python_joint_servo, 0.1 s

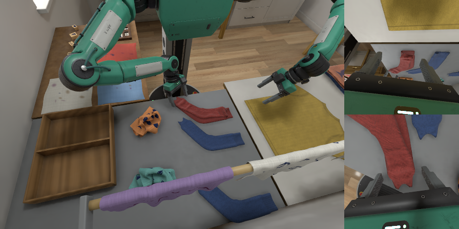R joints 80 34 -129 141 -158 70 -87, 335 -102 33, 35 22 -91, 55 -84 1, 90. L joints 103 66 -125 115 -65 55 -72, 459 272 132, -14 -47 -87, 96 -27 -1, 89. Torso joints 651. Base. Camera 826 -283 719, -50 15 -85, 24 97 3
right.servo_j([1.392, 0.599, -2.257, 2.452, -2.766, 1.226, -1.526])
right.gripper.move(0.090)
left.servo_j([1.796, 1.161, -2.174, 2.013, -1.133, 0.955, -1.263])
left.gripper.move(0.089)
torso.move(0.651)
base.move(0.000, 0.000, 0.000)

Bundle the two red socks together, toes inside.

right.servo_j([1.349, 0.618, -2.229, 2.441, -2.778, 1.233, -1.559])
left.servo_j([1.774, 1.210, -2.171, 2.006, -1.091, 0.917, -1.265])
left.gripper.move(0.092)
